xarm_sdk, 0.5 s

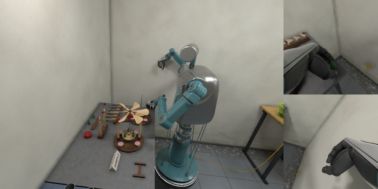R 270 -521 325, 0 0 -100, 90 -43 0, 6, tips 13 17 124, 20 36 109, 5 38 107. L 331 -139 20, -13 -46 -88, -96 26 0, 33, tips 15 -23 124, 22 -71 126, 4 -71 125. Base. Camera 382 1142 784, 4 -90 -44, -99 -8 7
right.set_servo_cartesian([270.1, -520.8, 324.8, -180.0, 0.3, 64.8])
right.set_gripper_position(50)
right.move_thumb(13.2, 16.7, 124.3)
right.move_index(20.0, 36.4, 108.6)
right.move_middle(4.9, 38.3, 107.0)
left.set_servo_cartesian([330.5, -139.2, 19.8, 180.0, -28.2, -105.4])
left.set_gripper_position(292)
left.move_thumb(15.1, -22.8, 124.4)
left.move_index(21.5, -71.0, 125.7)
left.move_middle(4.4, -70.6, 125.2)
base.move(0.0, 0.0, 0.0)

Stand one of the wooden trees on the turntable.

right.set_servo_cartesian([270.1, -520.6, 324.9, -179.9, 0.3, 64.8])
right.set_gripper_position(52)
right.move_thumb(13.3, 16.7, 124.3)
right.move_index(20.0, 36.3, 108.6)
right.move_middle(4.9, 38.1, 106.8)
left.set_servo_cartesian([330.6, -139.3, 19.8, 180.1, -28.2, -105.4])
left.set_gripper_position(175)
left.move_thumb(15.1, -29.8, 124.4)
left.move_index(21.5, -62.3, 125.8)
left.move_middle(4.4, -64.2, 125.1)
base.move(0.0, 0.1, 0.0)
